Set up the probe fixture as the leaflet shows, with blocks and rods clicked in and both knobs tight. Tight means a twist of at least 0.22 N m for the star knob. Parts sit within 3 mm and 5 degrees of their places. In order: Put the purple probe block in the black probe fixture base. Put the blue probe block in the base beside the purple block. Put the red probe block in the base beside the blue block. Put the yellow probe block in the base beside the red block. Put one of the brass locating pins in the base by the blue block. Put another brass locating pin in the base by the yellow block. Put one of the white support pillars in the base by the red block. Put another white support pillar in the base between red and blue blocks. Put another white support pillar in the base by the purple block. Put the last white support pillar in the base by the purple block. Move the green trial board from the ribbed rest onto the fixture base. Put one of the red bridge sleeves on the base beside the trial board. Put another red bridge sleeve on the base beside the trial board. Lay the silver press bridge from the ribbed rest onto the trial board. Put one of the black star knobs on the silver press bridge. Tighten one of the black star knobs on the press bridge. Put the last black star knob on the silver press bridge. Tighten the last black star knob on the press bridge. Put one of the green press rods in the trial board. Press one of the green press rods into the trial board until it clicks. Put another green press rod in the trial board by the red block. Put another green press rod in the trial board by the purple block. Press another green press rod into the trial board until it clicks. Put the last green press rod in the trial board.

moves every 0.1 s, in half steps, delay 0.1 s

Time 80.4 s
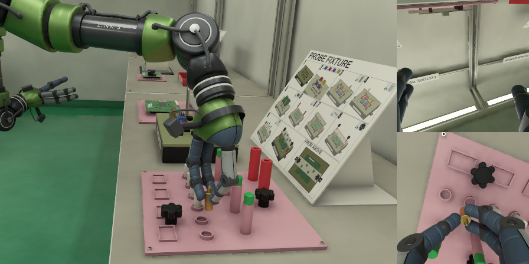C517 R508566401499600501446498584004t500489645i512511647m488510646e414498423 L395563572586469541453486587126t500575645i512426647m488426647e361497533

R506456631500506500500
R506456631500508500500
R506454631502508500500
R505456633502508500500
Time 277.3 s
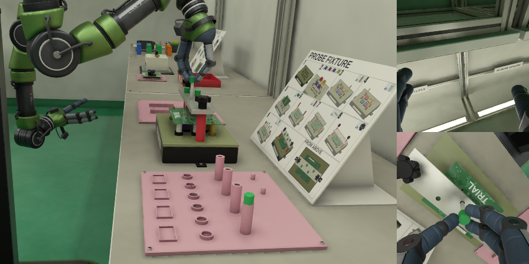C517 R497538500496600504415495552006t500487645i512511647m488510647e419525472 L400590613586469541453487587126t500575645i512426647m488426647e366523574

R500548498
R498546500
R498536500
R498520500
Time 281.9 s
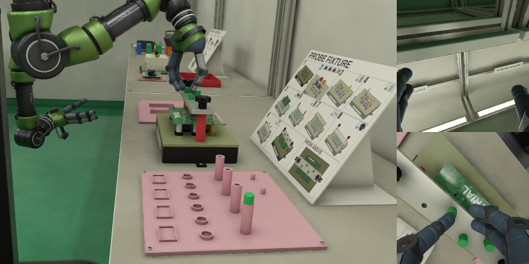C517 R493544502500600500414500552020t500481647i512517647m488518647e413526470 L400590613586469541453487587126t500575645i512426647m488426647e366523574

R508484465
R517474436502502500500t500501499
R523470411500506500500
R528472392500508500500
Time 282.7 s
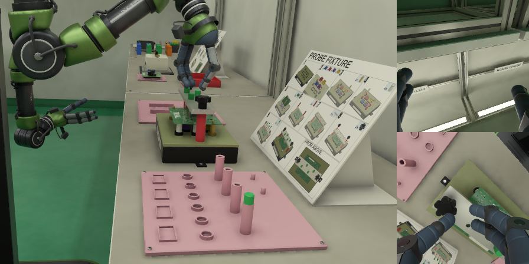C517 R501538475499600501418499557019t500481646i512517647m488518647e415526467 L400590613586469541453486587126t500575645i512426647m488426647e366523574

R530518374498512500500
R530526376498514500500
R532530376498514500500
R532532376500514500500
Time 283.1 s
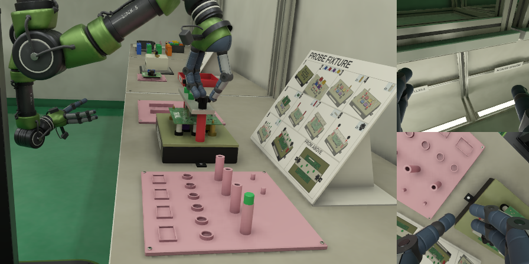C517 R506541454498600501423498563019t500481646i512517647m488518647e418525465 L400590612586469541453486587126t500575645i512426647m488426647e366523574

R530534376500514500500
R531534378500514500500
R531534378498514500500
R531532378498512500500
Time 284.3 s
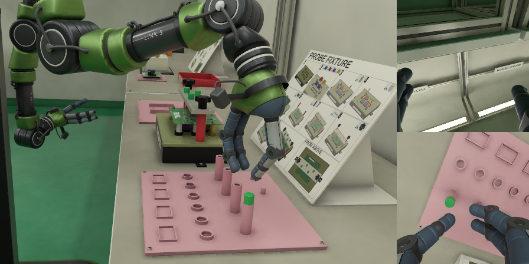C517 R522557395497600503436496577019t500481646i512517647m488518647e439518447 L400590612586469541453486587126t500575645i512426647m488426647e366523574

hold
hold
hold
R498498501
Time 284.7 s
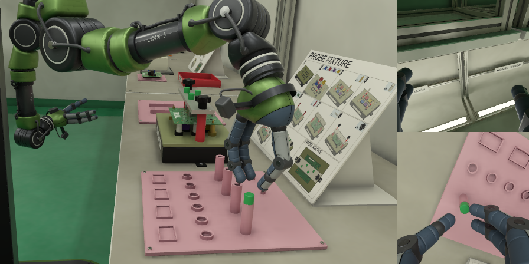C517 R523558391497600502436497577019t500481646i512517647m488518647e440518446 L400590612586469541453486587126t500575645i512426647m488426647e366523574

hold
hold
hold
R497498503
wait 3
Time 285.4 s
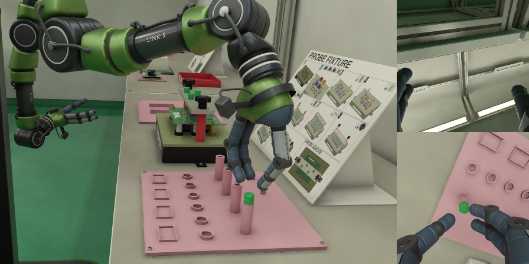C517 R523558392498600502436497577019t500481646i512517647m488518647e440518446 L400590612586469541453486587126t500575645i512426647m488426647e366523574

R496506501500502498500
R496516501
R496528501
R496532499
R498530500
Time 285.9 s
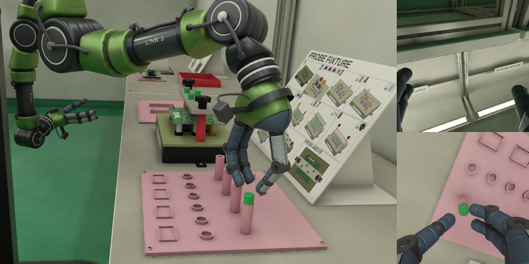C517 R523561392498600503437497578019t500481646i512517647m488518647e439518446 L400590612586469541453486587126t500575645i512426647m488426647e366523574

R498522501
R498512501
hold
hold
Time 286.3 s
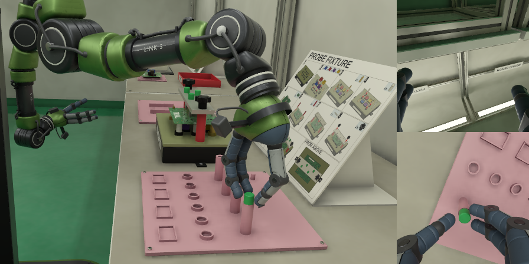C517 R523565392498600503437497578019t500481646i512517647m488518647e438519447 L400590612586469541453486587126t500575645i512426647m488426647e366523574

hold
Rt500506500i500496500m500495500
Ri500495500m500494500
Rt500507499i500495500m500494499
Rt500507499i500495500m500494499
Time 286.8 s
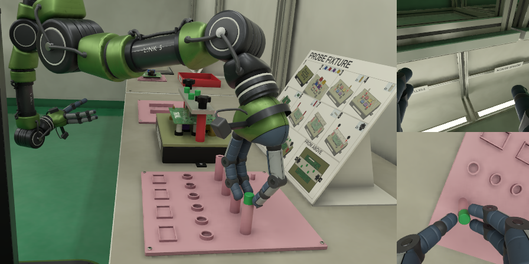C517 R523565392498600503437497578010t500486646i512514647m488513647e438519447 L400590612586469541453486587126t500575645i512426647m488426647e366523574

Rt500501500i500499500m500494500
Rt500502499i500498499m500499499
Rt500506497i500495498m500497498
Ri500496498m500498498
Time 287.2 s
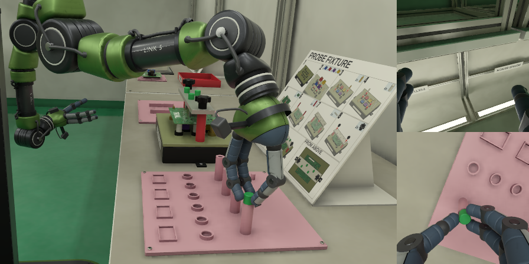C517 R523565392498600503437497578007t500487646i512513647m488511647e438519447 L400590612586469541453486587126t500575645i512426647m488426647e366523574

R498496501t500504498i500497499m500498499
R498480501
R498460501i500496499
R500440500t500504499
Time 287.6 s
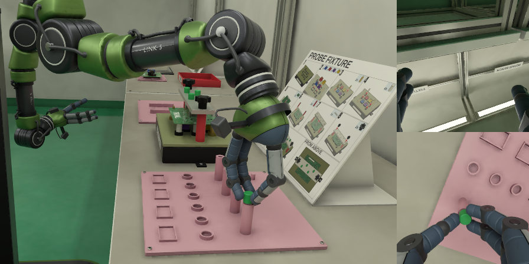C517 R523564392498600503437497578007t500488645i512513647m488511646e438518447 L400590612586469541453486587126t500575645i512426647m488426647e366523574

R500430502m500497499
R495434511
R494444525
R489452553i500496498
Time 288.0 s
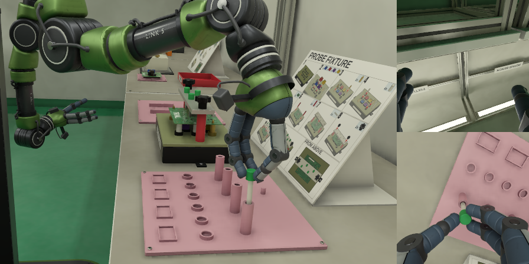C517 R523553393499600502437497578006t500488646i512513647m488511646e440518446 L400590612586469541453486587126t500575645i512426647m488426647e366523574

R484458583500498500500
R478460608500496500500t500505498
R477458622500494500500
R476458626500494500500i500495499
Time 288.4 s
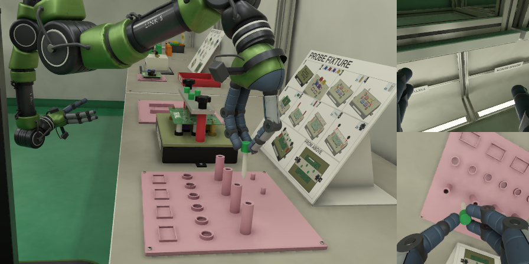C517 R520545409499600502436498577006t500489645i512513646m488511646e435521453 L400590612586469541453486587126t500575645i512426647m488426647e366523574

R477458628502492500500
R477458628502492500500i500495498
R477458628502492500500
R475458630500492500500
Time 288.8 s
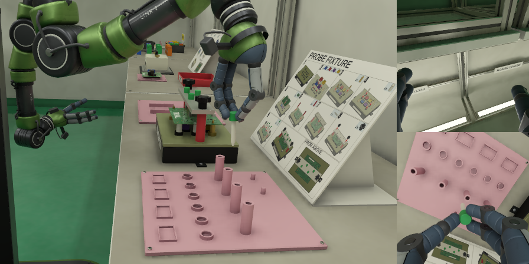C517 R516539428499600502433498574006t500489645i512512647m488511646e431523460 L400590612586469541453486587126t500575645i512426647m488426647e366523574

R475458630500492502500
R475458630501492502500
R477458628502492500500
R477458628502492500500
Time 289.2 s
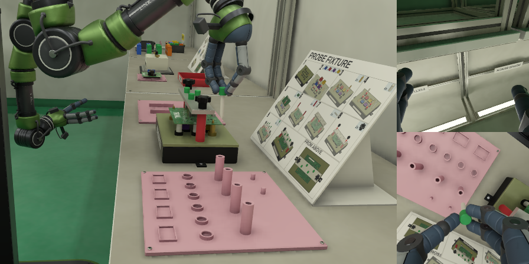C517 R512531453499600501429498570006t500489645i512512646m488511646e429523465 L400590613586469541453486587126t500575645i512426647m488426647e366523574

R477460628502494500500
R477470628502494500500
R478486626502494500500
R478512616501494502500
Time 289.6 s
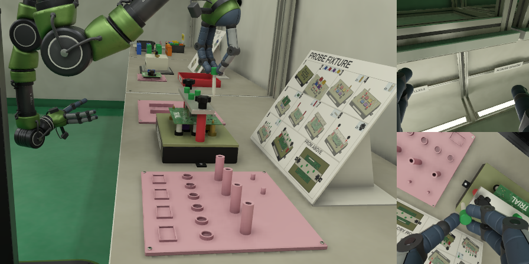C517 R509526472499600501427498568006t500489645i512512646m488511646e430523471 L400590613586469541453486587126t500575645i512426647m488426647e366523574

R480532602
R484540576
R489536553500498500500
R493522529
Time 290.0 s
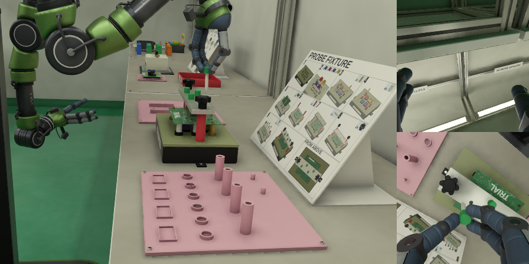C517 R505531489498600501425498566006t500489645i512512646m488511646e427523474 L400590613586469541453487587126t500575645i512426647m488426647e366523574

R497510514
hold
hold
hold
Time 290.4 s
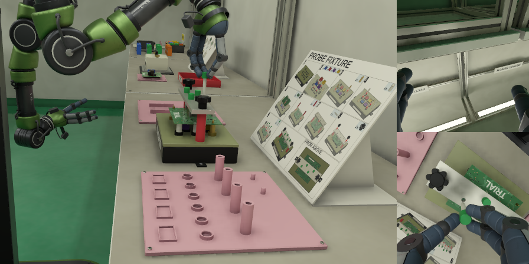C517 R505533491498600501425498566006t500489645i512512646m488511646e427524474 L400590613586469541453486587126t500575645i512426647m488426647e366523574

hold
hold
R499500498
hold
hold
R499498498
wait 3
R499506498504500501500
R497512497506500501500
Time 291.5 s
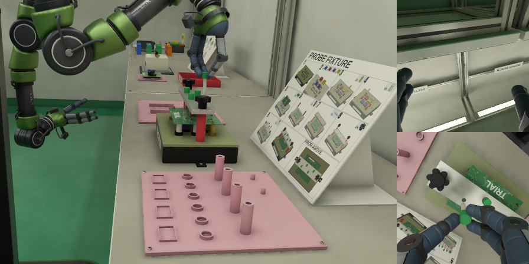C517 R505533491498600502425498566006t500489645i512512646m488511646e426524474 L400590613586469541453486587126t500575645i512426647m488426647e366523574

R497516497506500501500
R497516497506500501500
R496516499
R498518500
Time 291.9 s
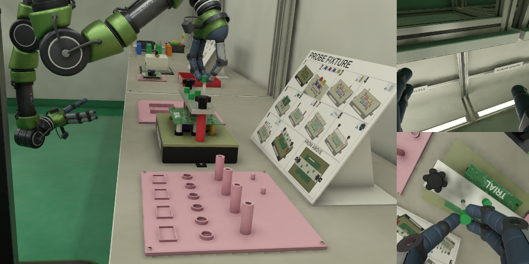C517 R505536491497600505425494566006t500489645i512512646m488511646e425524473 L400590613586469541453486587126t500575645i512426647m488426647e366523574

R498522500
R498528500500500500500
R498540500
R498548500
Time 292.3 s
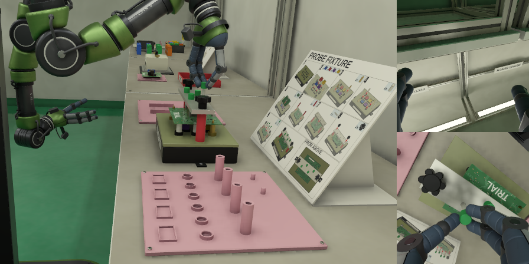C517 R505541491497600505425494566006t500489645i512512646m488511646e423524472 L400590613586469541453486587126t500575645i512426647m488426647e366523574

R498546500
R498534500
R498520500
hold
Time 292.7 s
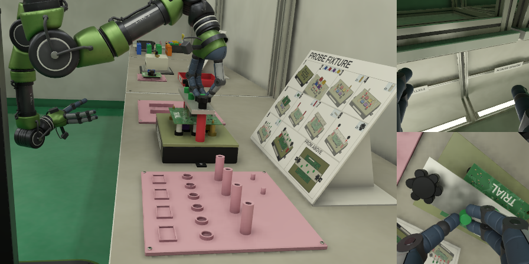C517 R505547491497600505425494566006t500489645i512512646m488511646e420525471 L400590613586469541453486587126t500575645i512426647m488426647e366523574

hold
hold
hold
Rt500502499i500498499m500498499
Rt500499500i500499500m500499500
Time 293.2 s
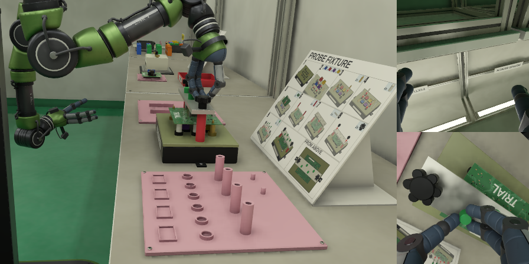C517 R505548491497600505425494566006t500488645i512513646m488511646e420525471 L400590613586469541453486587126t500575645i512426647m488426647e366523574

Rt500498500i500501500m500502500
Rt500498500i500503500m500503500
Rt500498500i500503500m500504500
hold
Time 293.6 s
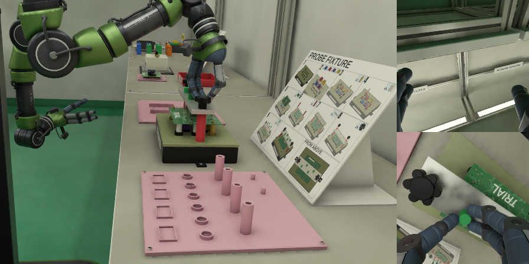C517 R505548491497600505425494566011t500486646i512515646m488514646e420525471 L400590613586469541453486587126t500575645i512426647m488426647e366523574

Rt500498500m500501500
hold
R498494500497500497500
R495486503491500494500t500499500
R493478504489500493500
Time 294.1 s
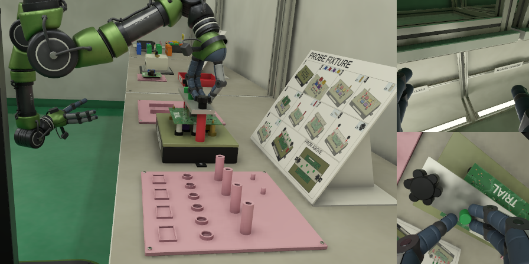C517 R505547491498600503425496566014t500484646i512516647m488515646e420525471 L400590613586469541453486587126t500575645i512426647m488426647e366523574

R493476504
R495480503
hold
hold
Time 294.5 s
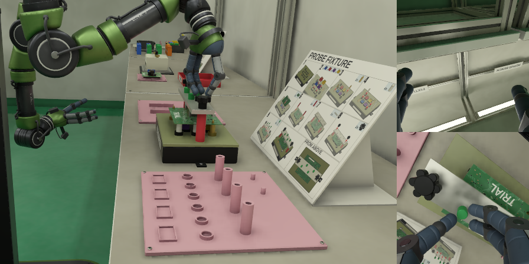C517 R504544492500600500425500566015t500483646i512516647m488515646e420525471 L400590613586469541453486587126t500575645i512426647m488426647e366523574

hold
Rt500504500i500496500m500496500
Rt500505500i500495500m500495500
Rt500505500i500495500
Rt500505500i500495500m500495500
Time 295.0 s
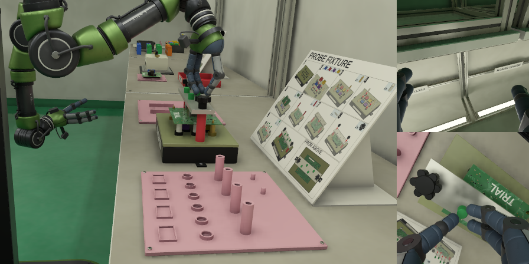C517 R504543492500600500425500566005t500488646i512511647m488511646e420525471 L400590613586469541453486587126t500575645i512426647m488426647e366523574

Rt500505500i500495500m500495500
Rt500505500i500495500m500495500
Rt500502500i500497500m500498500
R498508500t500504498i500497499m500497499
